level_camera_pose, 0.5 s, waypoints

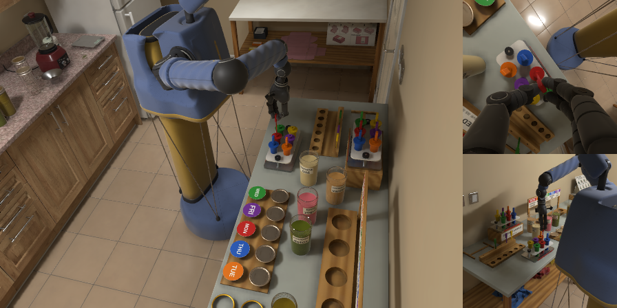R 92 1157 1500, -11 99 6, -53 -11 84, 5, tips 0 -10 176, 15 12 178, -15 22 178. Base. Camera 1397, -8 68 73, 99 11 0
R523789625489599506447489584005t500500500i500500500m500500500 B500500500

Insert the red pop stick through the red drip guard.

R523795625489599506446489583000t500512495i500484493
